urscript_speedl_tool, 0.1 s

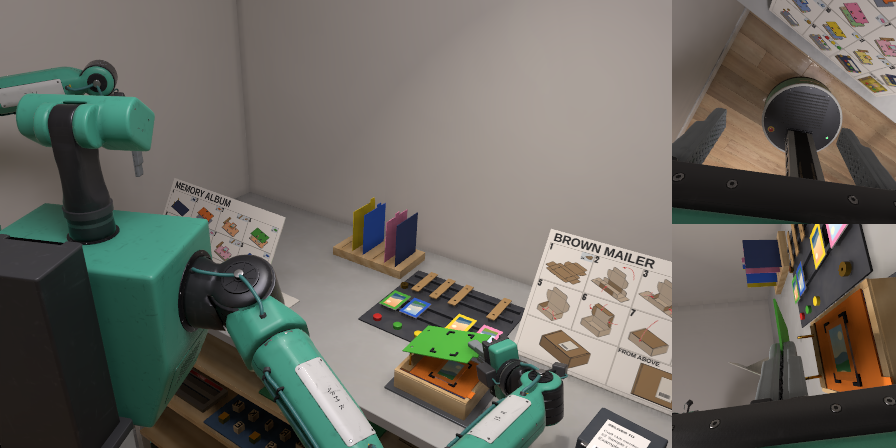R 276 755 964, -31 22 92, 21 96 -16, 1. L -514 499 1300, 0 100 0, 98 0 -22, 110. Base. Camera 893, 0 44 90, 100 0 0

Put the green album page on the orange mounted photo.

speedl(in_tool([-0.003, 0.019, 0.004, 0.00, 0.00, 0.00]), a=5) # right
rq_move(254) # right
speedl(in_tool([0.000, 0.000, 0.000, 0.00, 0.00, 0.00]), a=5) # left
rq_move(0) # left
set_base([0.000, 0.000, 0.00])
